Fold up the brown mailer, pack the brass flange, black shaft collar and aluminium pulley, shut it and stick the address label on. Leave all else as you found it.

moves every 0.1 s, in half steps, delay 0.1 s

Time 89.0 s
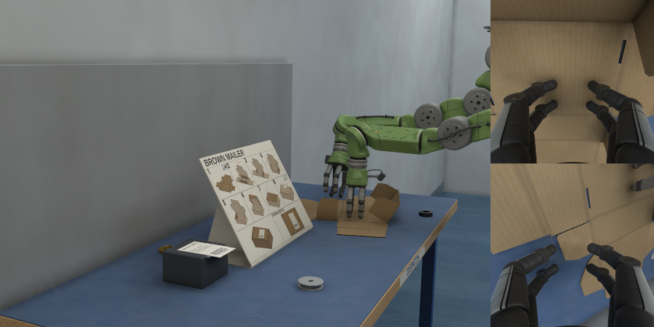C510 R583621794479590463457457421047t518469647i518531646m482531646r482469647e665550788 L592624737499600501476500403046t519531646i518469646m482468647r482531647e657554695

R492506479497500501500t501499500
R499504488491500505500
R500502500482502511500
R502502505471502515500
R504502506466500517500
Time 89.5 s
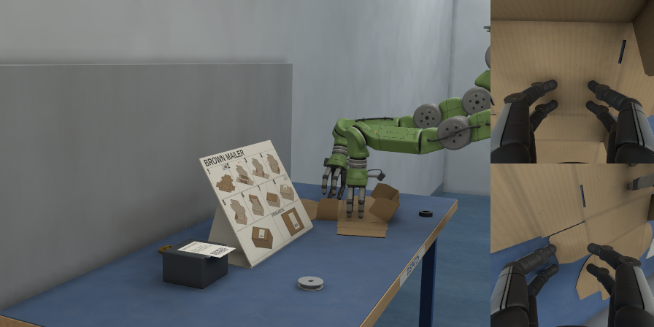C510 R581621792476587457459451423047t519469646i518531646m482531646r482469647e665551789 L592624737499600501476500403046t519531646i518469646m482468647r482531647e657554695

R504502506466500517500t500500501
R503502503468500516500
R502502501475500513500
R500494496486500507500 Li500494502m500501500r500495500
R498478490
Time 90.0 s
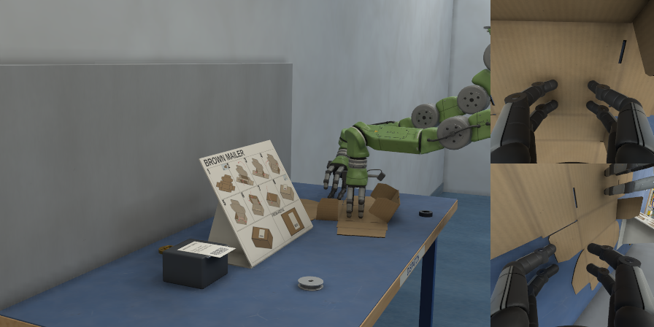C510 R582620794465568436468427440047t519468647i518531646m482531646r482469647e666551797 L592624737499600500476500403045t519531646i518470646m482469647r482532647e657554695

R494462484501500498500t500503500 Li500493502
R492454474 Li500493503r500494501
R490454460504498495500t500506499 Lm500501501
R485460445512494492500t501508499 L505532494
R482472433515490491500t501508499 Li500492503
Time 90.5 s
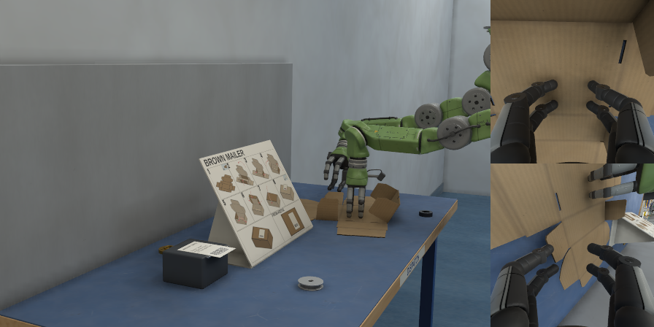C510 R582609790466570437468428438051t518464647i518531646m482531646r482469647e668550793 L592624737499600500476500403045t519531646i518470646m482469647r482532647e657554695

R481488426518486490500t501506500
R482506424518480490500
R484522429517476492500t500495502 Lm500501500r500494500
R486536439513478495500t500491502
R490548449509482495500t500486503 Li500493502
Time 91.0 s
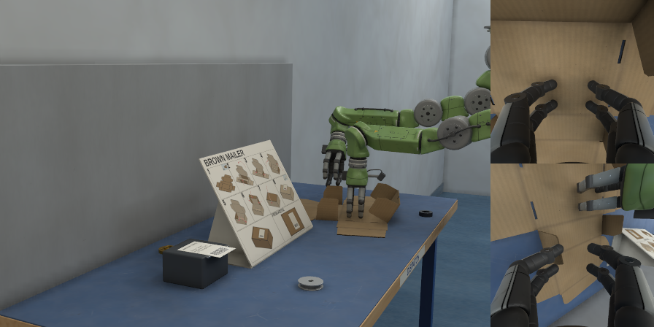C510 R578606772481582446474443422034t519481644i518531646m482531646r482469647e662546783 L592624737499600501476501403046t519531646i518469647m482468647r482531647e657554695

R489548456505488498500t500491501
R490552460502494501500 Lm500503499
R491542472t499500500
R494520489
Rt500503500 Lm500501500r500496500
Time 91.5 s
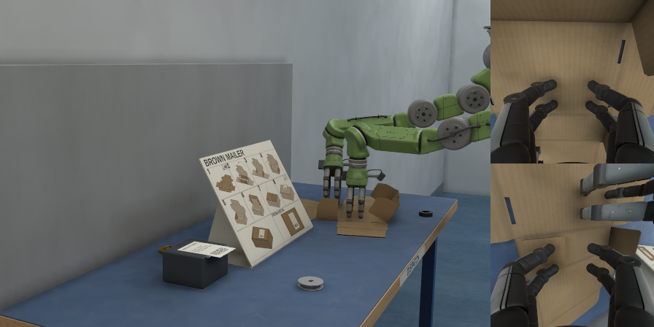C510 R576618761488585448481447418049t519466647i518531646m482531646r482469647e656547779 L592624737499600501476500403047t519531646i518468646m482469646r482530647e657554695

Lm500499500
Li500495502
Rt500501499 Lr500497500
R498502499
Li500495503r500497501
